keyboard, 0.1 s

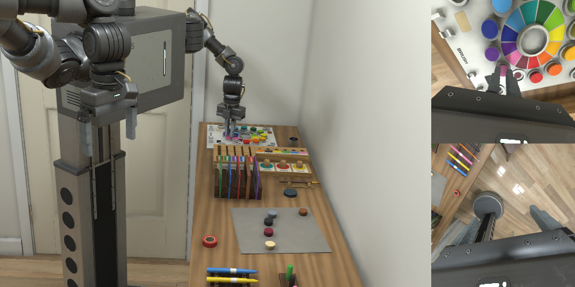R -199 427 990, 0 100 0, -59 0 -81, 110. L 99 793 1985, 0 100 0, 88 0 -48, 13. Base. Camera 833, 2 39 92, 100 -5 0

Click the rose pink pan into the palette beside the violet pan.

-
